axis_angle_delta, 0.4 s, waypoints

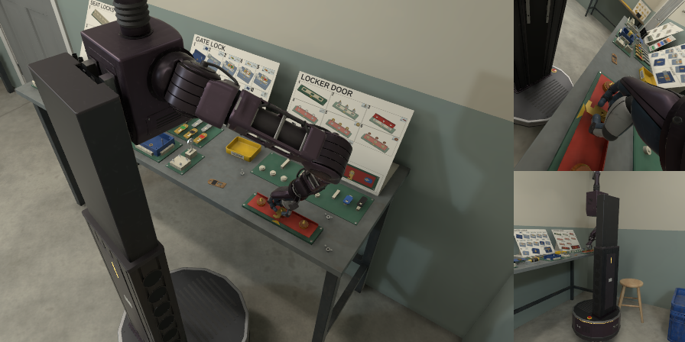R 307 -195 834, -8 -5 -100, -13 99 -4, 8, tips 13 24 91, 15 52 92, 5 38 52, -9 36 47, -18 35 43. Base. Camera -311 -772 1803, 49 54 -68, 74 -67 0

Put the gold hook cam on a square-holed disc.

position: 0.0 0.0 -0.2; gripper: 0.0; thumb: 0.1 0.7 -0.4; index: 0.1 -0.7 -0.3; middle: 0.0 0.0 0.1; ring: 0.0 0.0 0.0; little: 0.0 0.0 0.0
base: 0.0 0.0 0.0
